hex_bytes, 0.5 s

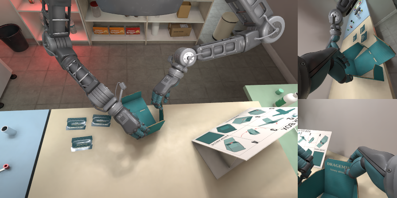R 28 609 221, 63 78 -4, 39 -36 -85, 0, tips 15 42 122, 19 55 125, 4 53 124, -13 51 122. L 97 606 347, 10 94 -34, 82 12 56, 30, tips 15 -24 125, 21 -69 125, 4 -70 125, -12 -70 122. Camera 745, 6 86 51, 100 -7 0

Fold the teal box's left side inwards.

800800800800800800FFF8008008008008008008008008008008008007887B28257F07B49ADB09800800800800800800800800800800800800
